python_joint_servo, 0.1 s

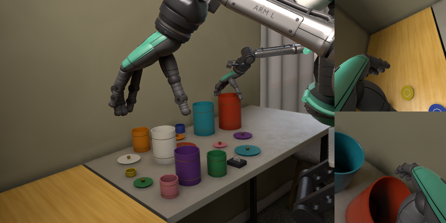R joints 84 90 -78 116 58 -65 58, 494 -426 149, 1 0 -100, 91 -41 1, 96, tips 15 -27 114, 21 121 115, 4 121 116, -12 121 112, -28 118 92. L joints 98 111 -58 112 101 -83 4, 356 496 346, -1 -1 -100, -100 -1 1, 96, tips 15 12 123, 21 -106 124, 4 -106 125, -13 -107 122, -28 -104 102. Torso joints 223. Base. Camera 88 951 477, 46 -85 -26, -89 -45 -8
right.servo_j([1.472, 1.568, -1.370, 2.019, 1.013, -1.129, 1.005])
right.gripper.move(0.096)
right.move_thumb(0.015, -0.027, 0.114)
right.move_index(0.021, 0.121, 0.115)
right.move_middle(0.004, 0.121, 0.116)
right.move_ring(-0.012, 0.121, 0.112)
right.move_little(-0.028, 0.118, 0.092)
left.servo_j([1.717, 1.945, -1.008, 1.953, 1.760, -1.451, 0.069])
left.gripper.move(0.096)
left.move_thumb(0.015, 0.012, 0.123)
left.move_index(0.021, -0.106, 0.124)
left.move_middle(0.004, -0.106, 0.125)
left.move_ring(-0.013, -0.107, 0.122)
left.move_little(-0.028, -0.104, 0.102)
torso.move(0.223)
base.move(0.000, 0.000, 0.000)

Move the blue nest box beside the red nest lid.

right.servo_j([1.476, 1.569, -1.365, 2.019, 1.018, -1.135, 1.001])
right.move_index(0.021, 0.120, 0.115)
right.move_ring(-0.012, 0.121, 0.113)
right.move_little(-0.029, 0.117, 0.092)
